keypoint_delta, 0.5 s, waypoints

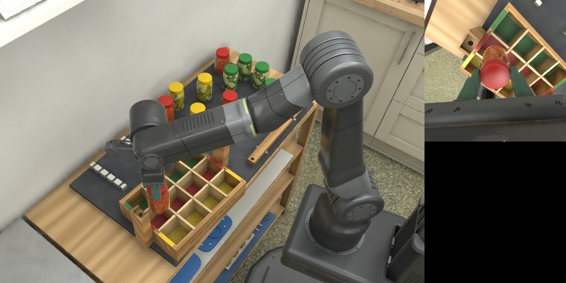R -110 850 573, 0 100 1, -7 -1 100, 47. Base. Camera 1056, 2 77 64, 100 -3 0

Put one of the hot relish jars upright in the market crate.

R495526494499500509500501489 B500500500
